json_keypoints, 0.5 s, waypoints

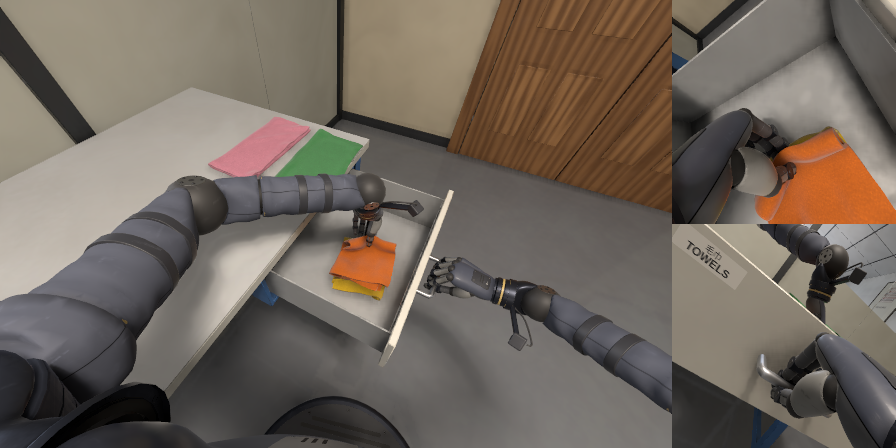R 487 -147 667, 18 62 -77, 22 73 64, 0, tips 16 40 124, 20 50 125, 6 43 123, -12 46 121, -28 59 109. L 574 18 687, -29 2 -96, -95 8 30, 5, tips 16 -41 123, 20 -61 126, 4 -59 125, -12 -54 122, -28 -56 109. Base. Head 12 50. Camera 127 16 1280, 63 13 -77, 21 -98 0
{"right": {"points": [465.0, -220.8, 758.6, 484.9, -154.2, 660.2, 489.3, -139.6, 673.0], "thumb": [16.4, 40.4, 124.2], "index": [20.0, 49.6, 125.3], "middle": [5.6, 42.8, 122.8], "ring": [-12.3, 45.9, 121.4], "little": [-27.5, 58.9, 108.7]}, "left": {"points": [609.4, 15.6, 801.3, 562.4, 19.0, 690.3, 585.7, 17.0, 683.1], "thumb": [16.0, -40.6, 123.0], "index": [20.0, -61.0, 125.9], "middle": [3.9, -59.2, 124.8], "ring": [-12.1, -53.9, 122.1], "little": [-27.9, -56.1, 109.2]}, "base": [0.0, 0.0, 0.000], "head": [0.210, 0.871]}

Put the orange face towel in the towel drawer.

{"right": {"points": [463.0, -220.4, 759.9, 483.0, -154.0, 661.4, 487.4, -139.3, 674.3], "thumb": [21.7, 69.4, 110.2], "index": [19.3, 27.7, 113.3], "middle": [4.9, 39.6, 120.8], "ring": [-11.4, 41.9, 119.4], "little": [-26.8, 58.6, 108.8]}, "left": {"points": [611.2, 14.4, 794.0, 565.4, 18.5, 682.7, 584.4, 17.0, 676.6], "thumb": [18.7, -68.1, 109.1], "index": [19.9, -41.5, 118.4], "middle": [4.7, -51.6, 121.5], "ring": [-12.0, -53.2, 121.9], "little": [-27.9, -56.0, 109.2]}}
